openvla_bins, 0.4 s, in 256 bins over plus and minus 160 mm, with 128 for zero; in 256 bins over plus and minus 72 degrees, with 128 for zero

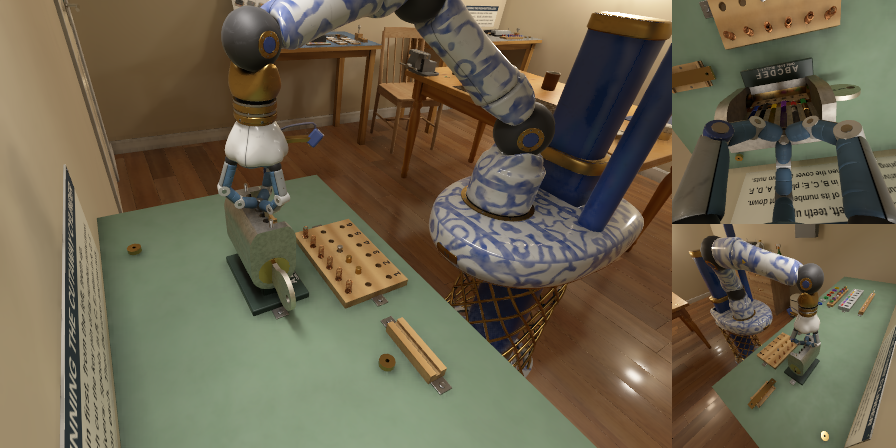R -124 -27 623, -7 81 57, -19 55 -81, 6, tips 0 -11 131, 9 5 131, -10 5 130. Base. Camera 514, 7 -81 -58

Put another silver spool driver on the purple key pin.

128 126 127 128 128 128 0 128 128 128 128 128 128 127 128 129 128 128 128
